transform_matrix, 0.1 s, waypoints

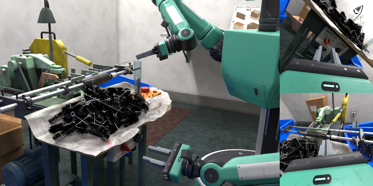R 554 -174 855, 84 -42 -35, -45 -89 0, 3. L 657 185 598, 62 -78 1, -67 -53 51, 30. Base. Camera 993 926 1030, -36 -89 -27, -93 37 2
right matrix: 0.315 -0.447 0.837 0.554 -0.157 -0.894 -0.419 -0.174 0.936 0.000 -0.352 0.855; gripper: 0.003
left matrix: 0.398 -0.672 0.625 0.657 0.326 -0.533 -0.781 0.185 0.858 0.514 0.007 0.598; gripper: 0.030
base: 0.000 0.000 0.000

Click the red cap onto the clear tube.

right matrix: 0.315 -0.447 0.837 0.554 -0.162 -0.894 -0.417 -0.175 0.935 -0.004 -0.354 0.856; gripper: 0.007
left matrix: 0.397 -0.674 0.623 0.657 0.325 -0.532 -0.782 0.184 0.859 0.513 0.008 0.599
base: 0.000 -0.001 0.000
